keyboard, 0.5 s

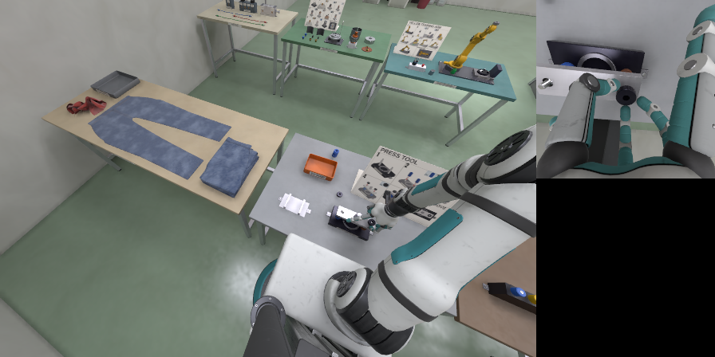R 488 822 254, 0 100 0, 28 0 -96, 38, tips 0 -27 147, 112 -36 130, 16 22 147, -16 21 147, -111 -36 131. Base. Camera 1791, 0 86 51, 100 0 0

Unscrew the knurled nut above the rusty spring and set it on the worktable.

> f2 e42 x11 thumb 0 5 0 middle -3 -4 0 ring 3 -4 0
